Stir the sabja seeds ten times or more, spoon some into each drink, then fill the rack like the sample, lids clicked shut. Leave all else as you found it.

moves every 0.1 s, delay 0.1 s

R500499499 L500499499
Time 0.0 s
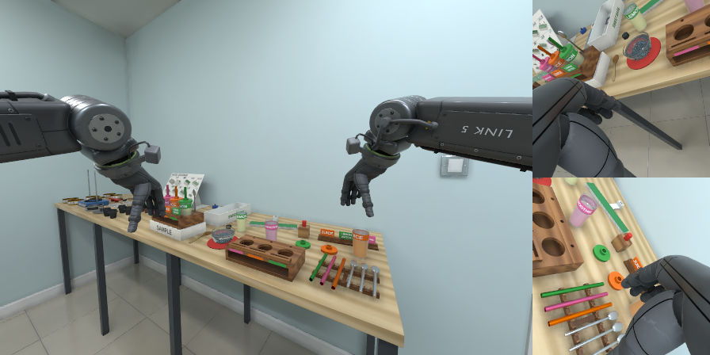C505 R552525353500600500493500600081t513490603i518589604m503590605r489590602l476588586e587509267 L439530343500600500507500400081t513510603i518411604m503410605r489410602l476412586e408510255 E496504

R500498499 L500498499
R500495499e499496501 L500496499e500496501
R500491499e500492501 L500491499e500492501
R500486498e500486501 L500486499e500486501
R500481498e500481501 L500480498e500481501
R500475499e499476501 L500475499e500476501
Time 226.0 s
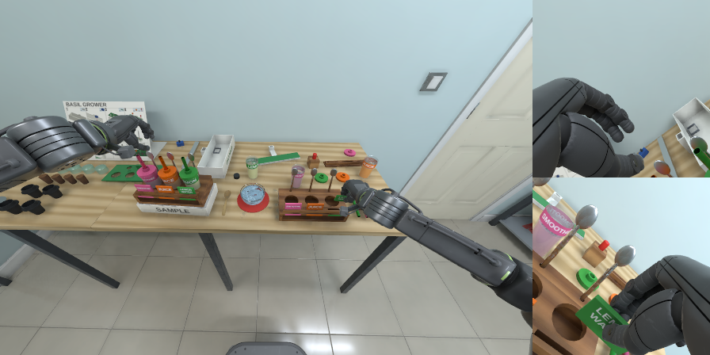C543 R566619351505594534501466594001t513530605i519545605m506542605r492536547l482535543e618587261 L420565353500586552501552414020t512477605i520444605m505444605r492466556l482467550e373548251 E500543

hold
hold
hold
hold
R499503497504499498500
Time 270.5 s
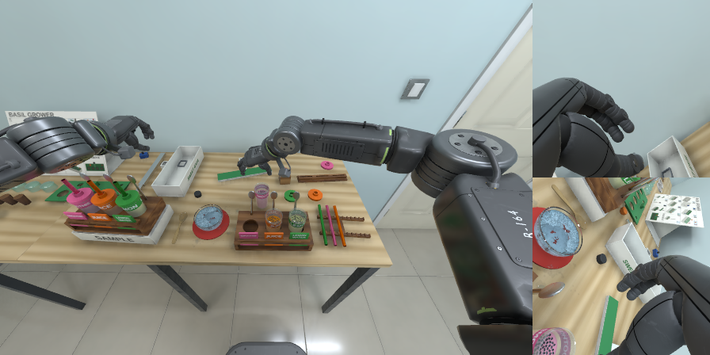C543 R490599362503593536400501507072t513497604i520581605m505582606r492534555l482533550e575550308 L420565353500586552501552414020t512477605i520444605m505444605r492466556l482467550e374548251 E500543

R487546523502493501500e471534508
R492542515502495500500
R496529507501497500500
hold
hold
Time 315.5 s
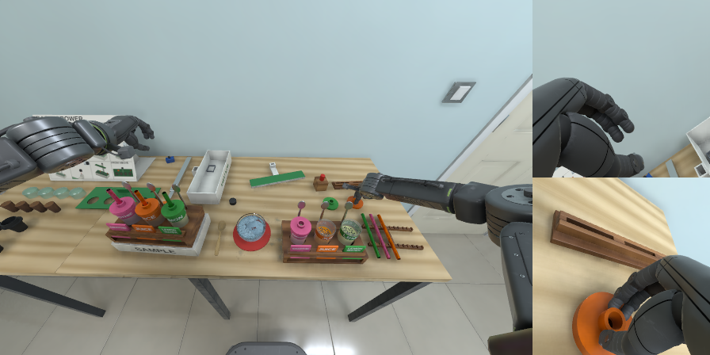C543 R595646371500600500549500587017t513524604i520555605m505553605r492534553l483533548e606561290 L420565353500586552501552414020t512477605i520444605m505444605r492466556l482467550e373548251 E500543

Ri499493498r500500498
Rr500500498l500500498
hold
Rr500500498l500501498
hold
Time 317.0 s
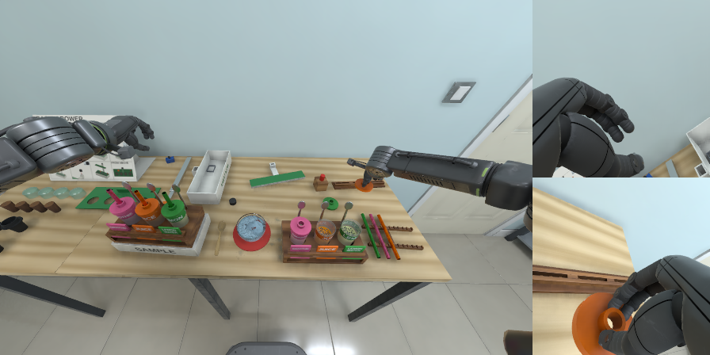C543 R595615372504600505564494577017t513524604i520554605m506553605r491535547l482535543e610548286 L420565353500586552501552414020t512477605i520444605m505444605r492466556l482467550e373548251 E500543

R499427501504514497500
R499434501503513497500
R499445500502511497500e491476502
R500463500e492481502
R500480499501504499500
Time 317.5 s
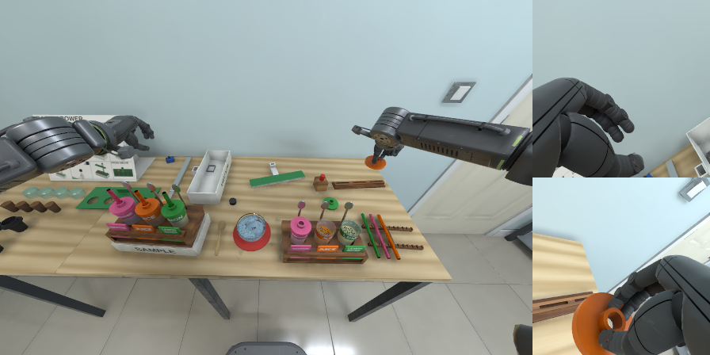C543 R595592373508599508575488566013t513526604i520554605m505551604r492535547l482535543e608539286 L420565353500586552501552414020t512477605i520444605m505444605r492466556l482467550e373548251 E500543

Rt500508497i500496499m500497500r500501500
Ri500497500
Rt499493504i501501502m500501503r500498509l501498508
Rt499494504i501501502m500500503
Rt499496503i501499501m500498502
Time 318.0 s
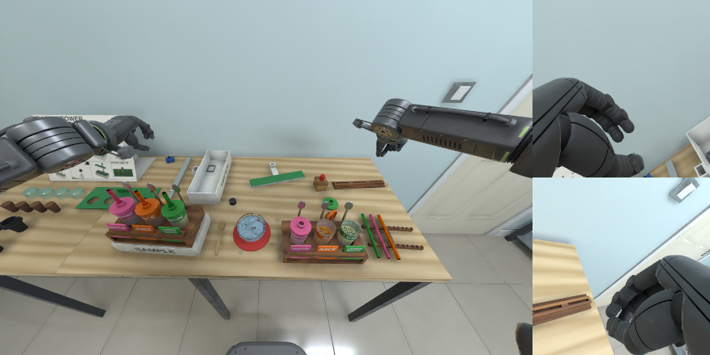C543 R595588373509599508576488564000t513534603i520548605m505546604r492534552l482534547e607536286 L420565353500586552501552414020t512477605i520444605m505444605r492466556l482467550e373548251 E500543

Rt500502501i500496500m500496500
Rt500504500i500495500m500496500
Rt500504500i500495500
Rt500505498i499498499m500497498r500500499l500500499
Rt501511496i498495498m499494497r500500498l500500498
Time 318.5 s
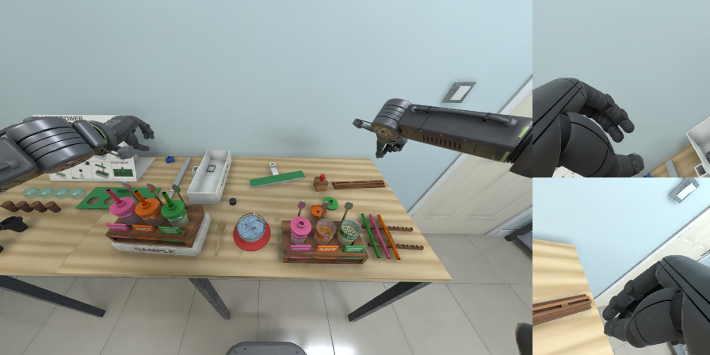C543 R595588373509599508576488564000t513535605i520543606m505543606r492534556l482533550e607536286 L420565353500586552501552414020t512477605i520444605m505444605r492466556l482467550e373548251 E500543

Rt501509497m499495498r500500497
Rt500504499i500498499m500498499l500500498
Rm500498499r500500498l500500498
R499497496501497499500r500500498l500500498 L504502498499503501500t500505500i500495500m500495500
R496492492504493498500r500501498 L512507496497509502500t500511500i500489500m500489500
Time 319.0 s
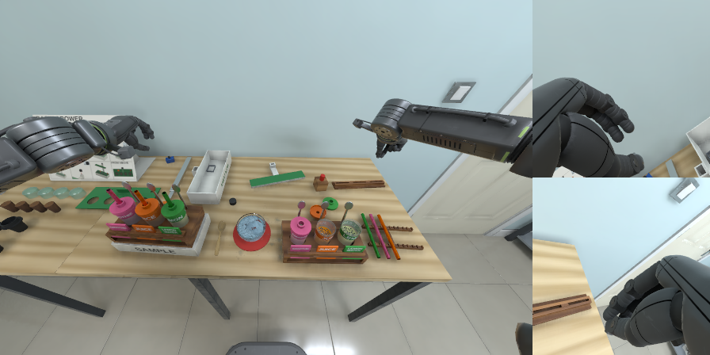C543 R595588373509599508576487564000t513536604i520543605m505542605r492533552l482533547e607536286 L420565353500586552501551414022t512478605i520443605m505443605r492466556l482467550e373548251 E500543

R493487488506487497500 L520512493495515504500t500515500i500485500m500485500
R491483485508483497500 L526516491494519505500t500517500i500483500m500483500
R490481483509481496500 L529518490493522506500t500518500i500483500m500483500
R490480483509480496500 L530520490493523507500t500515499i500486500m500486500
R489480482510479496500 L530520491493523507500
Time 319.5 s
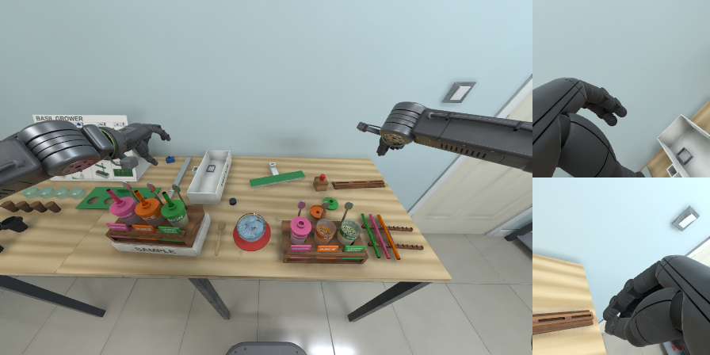C543 R591582368511597521559477577000t513536604i520543605m505542605r492534551l482533546e614536277 L430572350506590543476544413073t512504605i520417606m505418605r492466556l482467550e374548253 E500543

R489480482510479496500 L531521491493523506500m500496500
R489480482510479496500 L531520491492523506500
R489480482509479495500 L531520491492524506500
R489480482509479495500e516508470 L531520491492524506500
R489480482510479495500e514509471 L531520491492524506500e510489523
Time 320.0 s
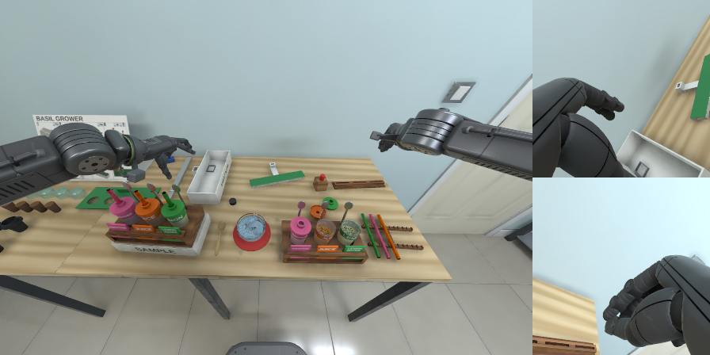C543 R587574362509593536533463587000t513536604i520543605m505542605r492534551l482533546e622540265 L442580347510595531446531422080t512507604i520414605m505414605r492466556l482467550e376545259 E500543

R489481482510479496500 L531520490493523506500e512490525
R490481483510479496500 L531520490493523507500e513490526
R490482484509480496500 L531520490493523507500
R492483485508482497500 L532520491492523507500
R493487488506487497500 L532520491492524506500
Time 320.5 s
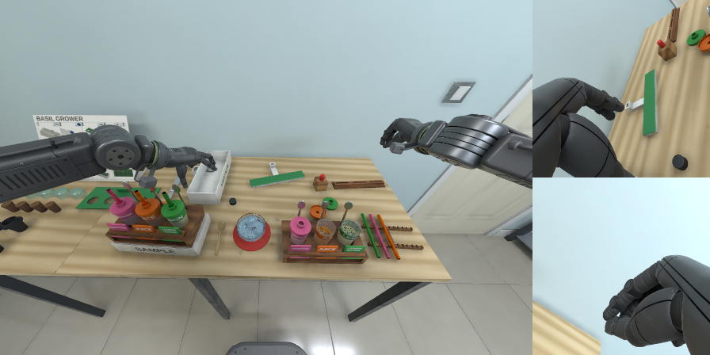C543 R582567356502587550506450587000t513536604i520543605m505542605r492534551l482533546e627545254 L455589343508598518421517441080t512507604i520414605m505414605r492466556l482467550e381542269 E500543

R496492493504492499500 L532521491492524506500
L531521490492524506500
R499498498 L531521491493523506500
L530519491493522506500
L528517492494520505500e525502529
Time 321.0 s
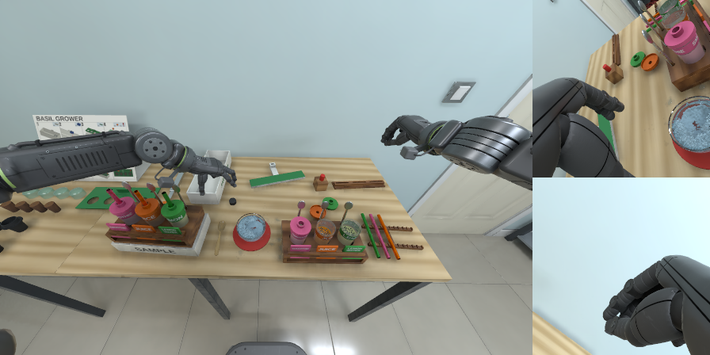C543 R581565354500585553500447585000t513536604i520543605m505542605r492534551l482533546e628547251 L466597340504600506406506466080t512507604i520414605m505414605r492466556l482467550e387543280 E500543

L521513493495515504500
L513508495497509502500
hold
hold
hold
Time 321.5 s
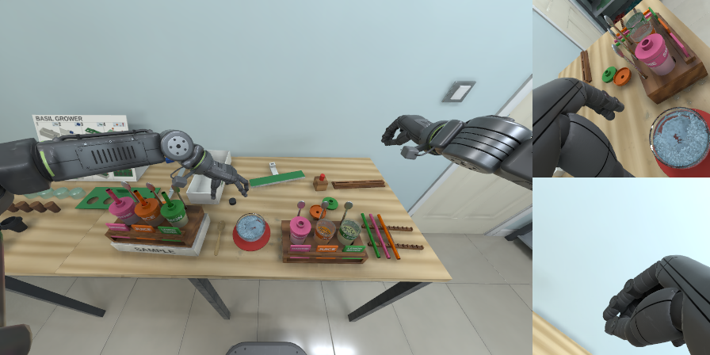C543 R581565354499585553500447585000t513536604i520543605m505542605r492534551l482533546e628547251 L473601338500600500402500482080t512507604i520414605m505414605r492466556l482467550e394543288 E500543

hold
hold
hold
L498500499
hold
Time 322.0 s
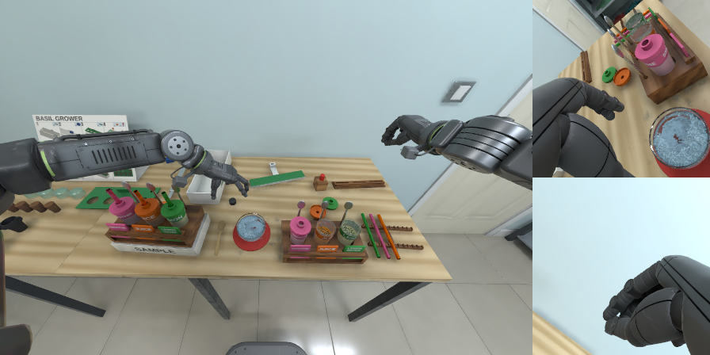C543 R581565354499585553500447585000t513536604i520543605m505542605r492534551l482533546e628547251 L473601338500600500402500482080t512507604i520414605m505414605r492466556l482467550e394543288 E500543

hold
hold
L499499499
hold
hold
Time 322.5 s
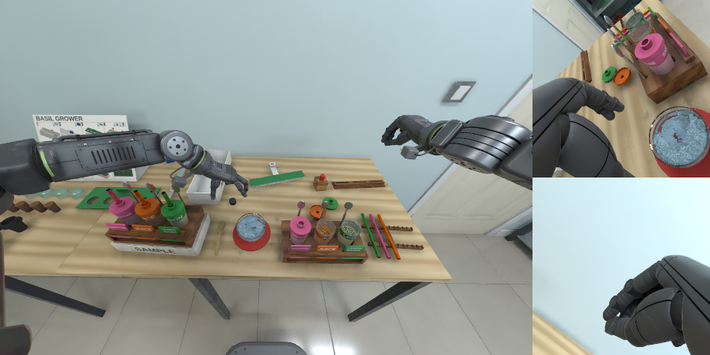C543 R581565354499585553500447585000t513536604i520543605m505542605r492534551l482533546e628547251 L472601338500600500402500482080t512507604i520414605m505414605r492466556l482467550e394543288 E500543

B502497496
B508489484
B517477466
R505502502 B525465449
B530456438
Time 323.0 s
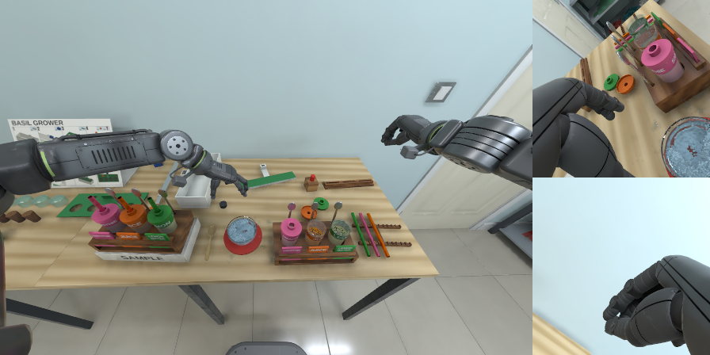C543 R582564355500585553499447585000t513536604i520543605m505542605r492534551l482533546e628547254 L473601339501600500402501482080t512507604i520414605m505414605r492466556l482467550e394544286 E500543

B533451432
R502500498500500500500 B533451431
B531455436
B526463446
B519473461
